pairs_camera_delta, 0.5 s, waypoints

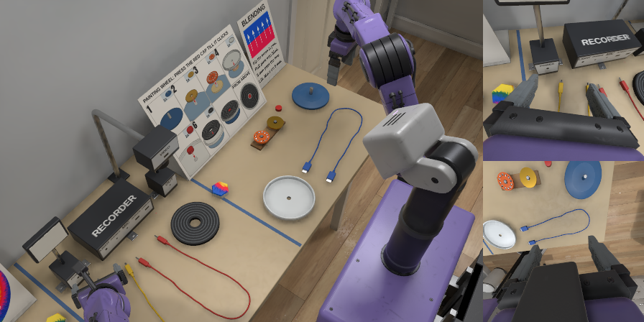R 289 -265 1375, 2 62 78, 55 -67 51, 94. L -357 294 1163, -38 -7 92, 86 -40 32, 94. Base. Camera 1172, -2 -62 -78

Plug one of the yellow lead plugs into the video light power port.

R: position x=+0 y=+0 z=+0 | L: position x=+0 y=+20 z=+4 rotation rx=-2.1 ry=-0.1 rz=-4.7 | base forward=+0 left=+0 turn_left=+0.0
